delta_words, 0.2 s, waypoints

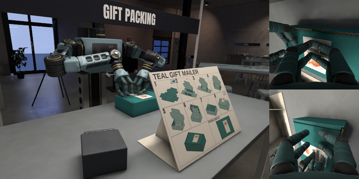R -34 253 865, 36 82 -45, -51 58 64, 20, tips 19 -19 131, 19 17 131, -19 18 131, -19 -19 131. L 28 264 922, -33 90 -27, 70 43 57, 0, tips 18 2 128, 19 -7 131, -19 -8 132, -19 -1 126. Base. Camera 349, 1 26 97, 100 -3 0

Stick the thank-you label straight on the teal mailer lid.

R up 1 near 1 tipaway 0 open 10t500501500i500510503m500510503r500500500 L up 4 tipaway 0t500481488i500535473m500535472r500477482 B500500500
